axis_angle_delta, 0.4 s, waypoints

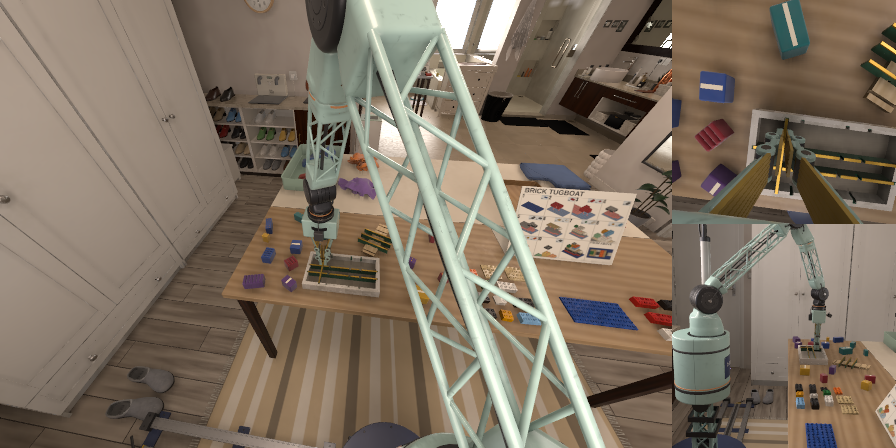R 642 349 48, 0 0 -100, 0 -100 0, 4. Base. Camera 63 221 783, 73 10 -67, 13 -99 0

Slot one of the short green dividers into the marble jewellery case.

position: 0.0 0.0 -0.3; rotation: 0.42 -0.91 0.04 0.1; gripper: 0.0
base: 0.0 0.0 0.0
